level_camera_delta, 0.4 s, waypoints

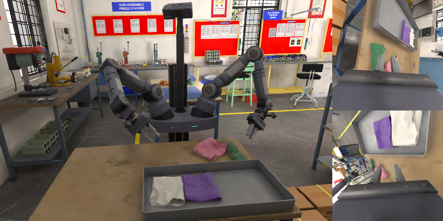R -70 442 925, 67 75 -1, -75 67 1, 35. L 462 531 1113, -56 61 -57, -68 -72 -11, 18. Base. Camera 665, -1 32 95, 100 3 0

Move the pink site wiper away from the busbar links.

R498498504500500500500 L499498504500500500500 B427478499
